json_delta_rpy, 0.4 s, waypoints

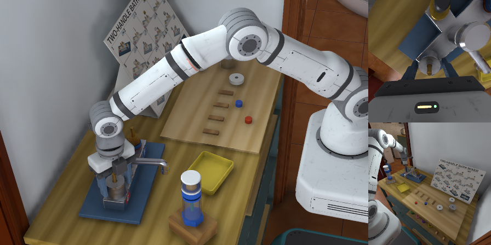R 615 338 79, 0 0 -100, -58 -81 0, 62. Camera 106 1329 1230, 23 -72 -65, -96 -28 -3

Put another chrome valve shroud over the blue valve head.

{"arm": {"position": {"x": -0.1, "y": -0.4, "z": 21.4}, "rotation": {"roll": 0.1, "pitch": 0.1, "yaw": 0.0}}}
